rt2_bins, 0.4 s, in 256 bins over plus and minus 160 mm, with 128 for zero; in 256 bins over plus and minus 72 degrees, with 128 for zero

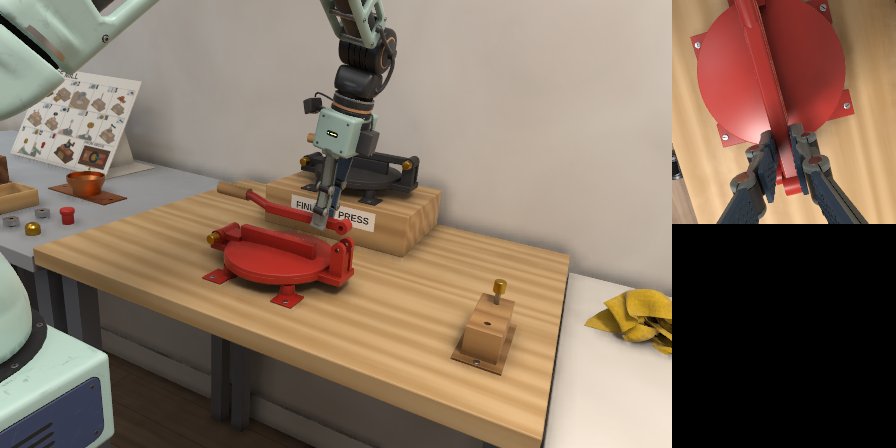R 596 -18 125, 0 18 -98, 100 2 0, 15. Base. Camera -116 -390 406, 84 41 -34, 46 -88 9

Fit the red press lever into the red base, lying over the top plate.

0 127 126 122 128 128 128 255 128 128 128
